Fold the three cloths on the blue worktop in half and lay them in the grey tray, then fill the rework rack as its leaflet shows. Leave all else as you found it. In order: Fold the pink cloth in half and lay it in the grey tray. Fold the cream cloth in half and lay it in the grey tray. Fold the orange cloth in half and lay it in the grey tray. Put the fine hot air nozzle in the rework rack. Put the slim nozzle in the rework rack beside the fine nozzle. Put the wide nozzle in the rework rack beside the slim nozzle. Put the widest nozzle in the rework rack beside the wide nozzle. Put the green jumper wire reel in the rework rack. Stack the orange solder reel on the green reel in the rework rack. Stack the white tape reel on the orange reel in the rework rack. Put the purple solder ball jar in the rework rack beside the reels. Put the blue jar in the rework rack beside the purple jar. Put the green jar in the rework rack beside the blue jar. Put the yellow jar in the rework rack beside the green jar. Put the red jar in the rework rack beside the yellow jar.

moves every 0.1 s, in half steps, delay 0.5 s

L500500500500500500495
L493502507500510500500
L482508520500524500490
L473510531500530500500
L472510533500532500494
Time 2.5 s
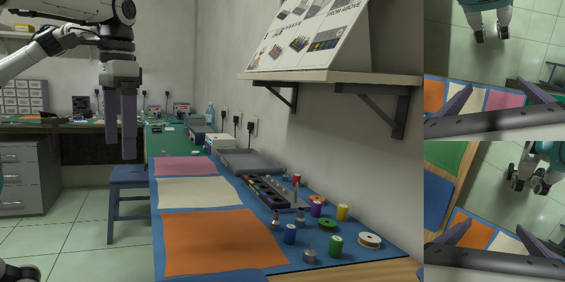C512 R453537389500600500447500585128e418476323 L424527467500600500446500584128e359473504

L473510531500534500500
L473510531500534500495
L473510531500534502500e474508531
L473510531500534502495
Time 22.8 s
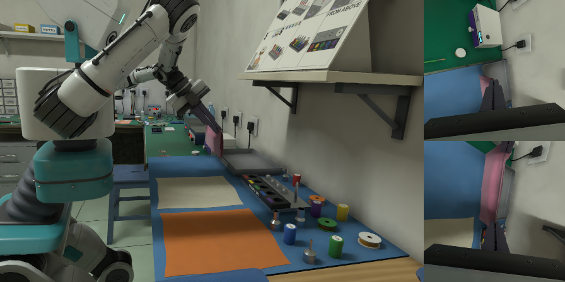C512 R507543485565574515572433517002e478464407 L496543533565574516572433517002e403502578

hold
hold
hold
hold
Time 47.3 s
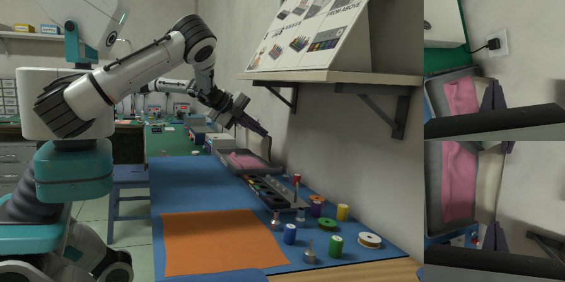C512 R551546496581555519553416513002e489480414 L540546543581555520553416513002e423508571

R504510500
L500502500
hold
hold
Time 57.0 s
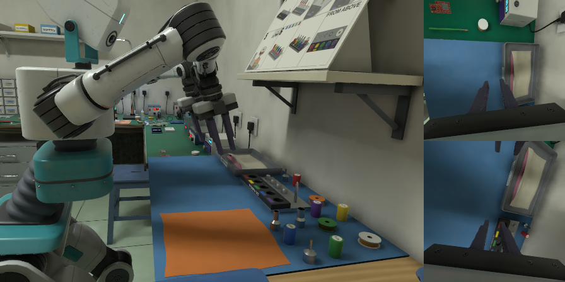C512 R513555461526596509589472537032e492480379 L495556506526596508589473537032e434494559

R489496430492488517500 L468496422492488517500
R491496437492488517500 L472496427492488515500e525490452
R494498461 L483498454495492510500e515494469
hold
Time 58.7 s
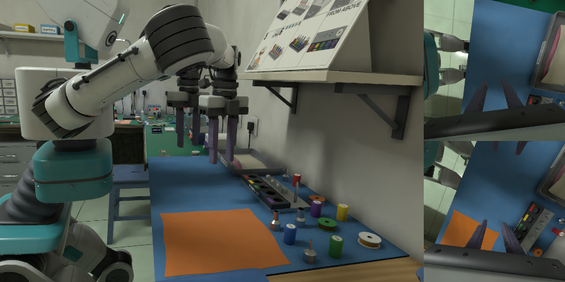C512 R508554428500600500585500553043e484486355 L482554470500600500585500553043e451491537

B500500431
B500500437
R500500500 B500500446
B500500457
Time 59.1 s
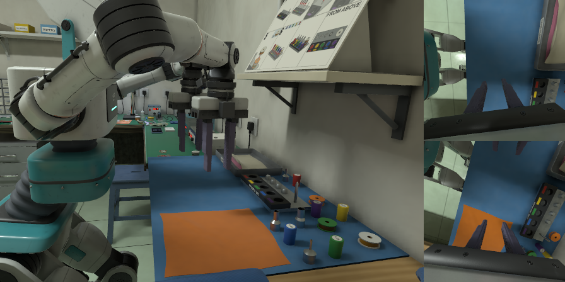C512 R503554408500600500593500537043e466487339 L485554453500600500593500537043e468491524

B500500470
R502500502 L502500502 B500500486
hold
hold
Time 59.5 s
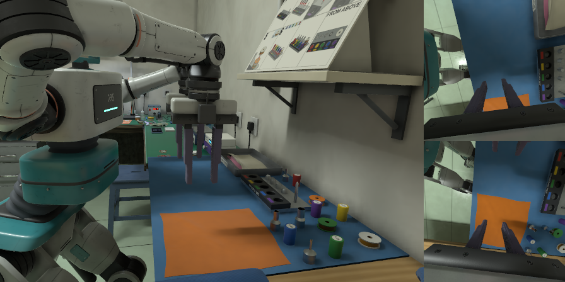C512 R494554386500600500598500518043e444487327 L485554434500600500598500518043e482491507

hold
hold
R531514473500496500500 L523514470500496500500
R564530447500494500500 L546528443500494500500
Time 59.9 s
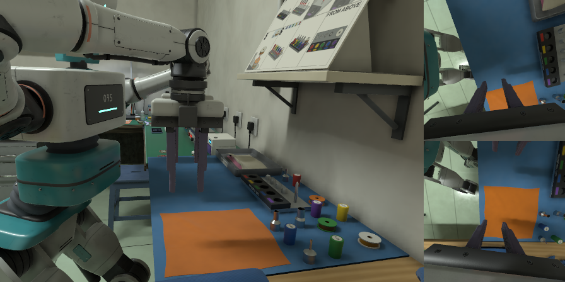C512 R489554379500600500599500510043e438487324 L485554427500600500599500510043e485491503

R571538435500494500500 L551538435500494500500
R562536444500492500500 L544538442500492500500
R553534455500492500500 L537536452500492500500
R544538463500492498500 L533538459500492498500
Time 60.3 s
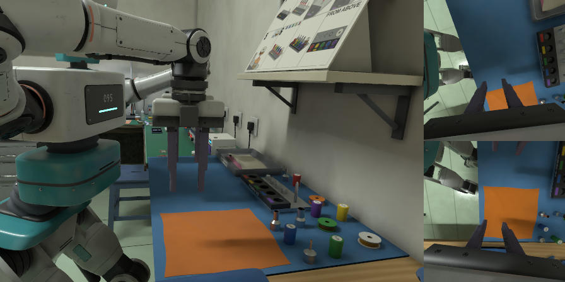C512 R490554379500600500599500511043e438488324 L485554427500600500599500511043e486491500

R531540473498492498500e510512503 L523540472498492498500
R518540484498492498500 L514540483498494498500
R509542493 L507544493e503518492
R502546496 L502546496500498500500e502516498
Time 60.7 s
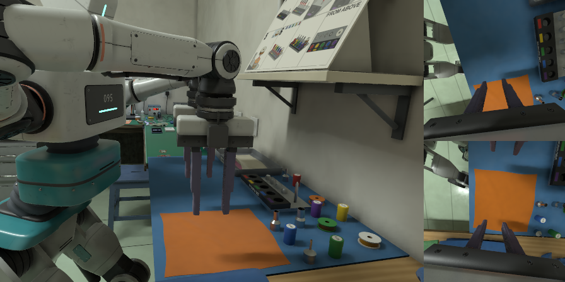C512 R504562366499600500599501516043e443494325 L495562414499600501599501516043e486497486

R500542500 L500544500
R500536502 L500536500
R500526500 L500526500
R500518500 L500516500
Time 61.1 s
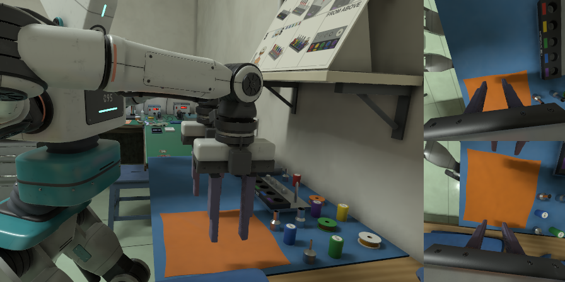C512 R510571361500600500598500522043e445497325 L500571408500600500598500521043e486502482

R500510500 L500510500
R500506500 L500506500
hold
hold
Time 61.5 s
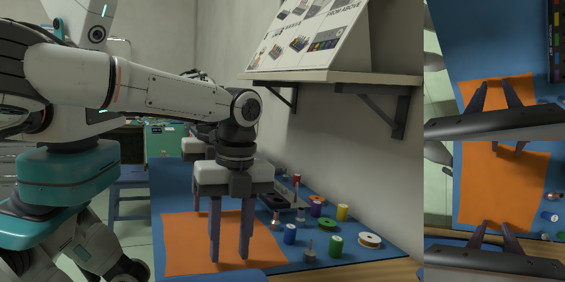C512 R510579361500600500598500522043e446500324 L500579408500600501598500522043e487506481

R500502500500500500492 L500502500500500500492
hold
hold
hold
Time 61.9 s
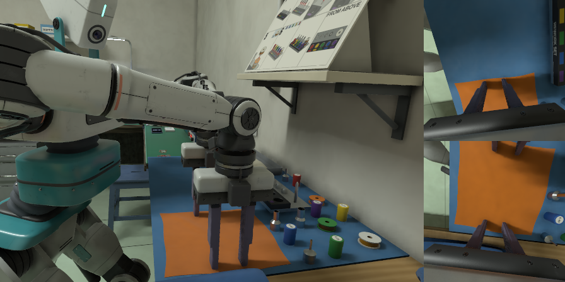C512 R510581361500600500598500522043e446501324 L500581408500600500598500522043e487507482

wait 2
R500502500502500500493 L502502500500500500493
hold
R500502500500500500500
hold
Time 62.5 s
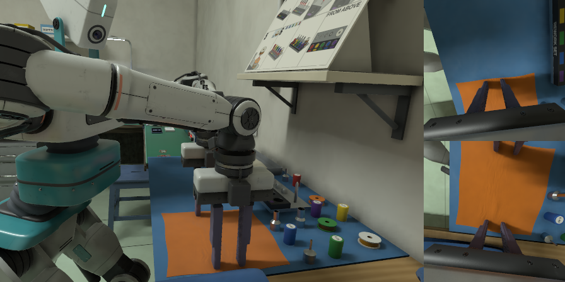C512 R510581361500600500598500522035e446501324 L500581408500600500598500522035e487507482

R500502500500500500492 L500502500500500500492
hold
hold
hold
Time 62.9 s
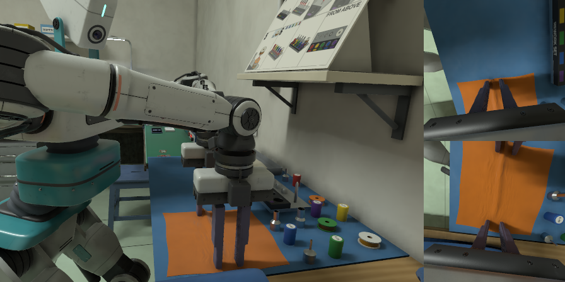C512 R510581361500600500598500522028e446501324 L500581408500600500598500522028e487507482

R500502500500500500493 L500502500500500500493
hold
hold
hold
R502502500500500500495 L500502500500500500495
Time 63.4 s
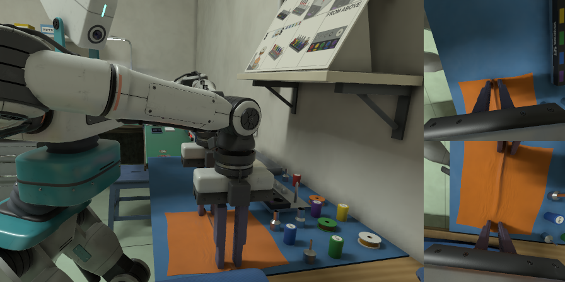C512 R510581361500600500598500522020e446501324 L500581408500600500598500522020e487507482

hold
hold
hold
hold
hold
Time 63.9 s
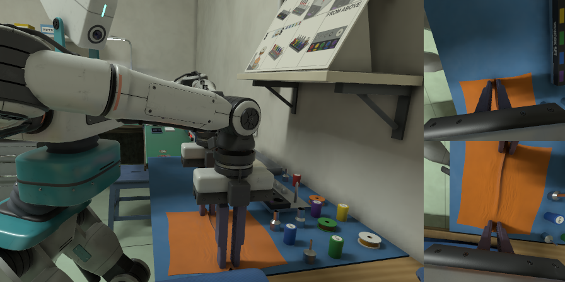C512 R510581361500600500598500522008e446501324 L500581408500600500598500522007e487507482

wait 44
R500502500500500500495 L502502500500500500495
hold
hold
hold
hold
hold
hold
hold
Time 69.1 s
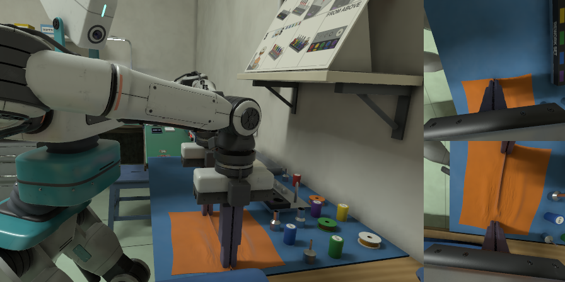C512 R510581361500600500598500522002e446501324 L500581408500600500598500522002e487507482

R500484498 L500486500
R500466498 L500466500
R502456500 L500456500
R502456500 L500456502
R502458500 L500458500
R500456500 L500456500e494476497
R500456500 L500456500e492472497
R500456500 L500456500
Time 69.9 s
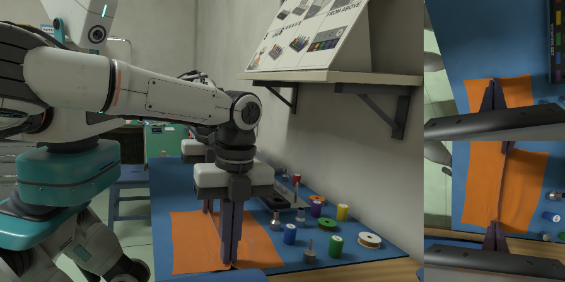C512 R510576361500600500598500522002e445499324 L500576408500600500598500522002e486504482

R500454502501504494500 L502454504503504494500
R497452506501506488500e477478491 L503450508503506488500
R493448509503508486500e471476489 L503448512504508484500
R493448513504508484500 L506450517502508484500
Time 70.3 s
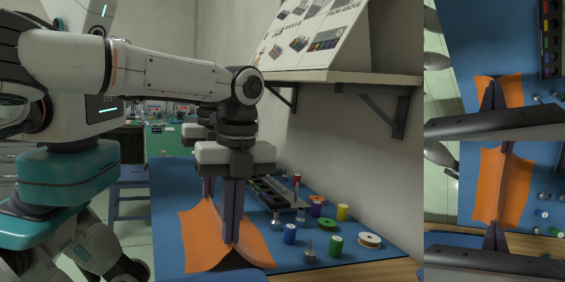C512 R510567361500600500598500522002e444495325 L500567408500600500598500522002e485499482

R490456517504508484500 L506456521503508486500
R490466521501508486500 L505464525503508486500
R489474527502510484500 L507474529502512484500
R488480533502514482500 L508480535502514480500
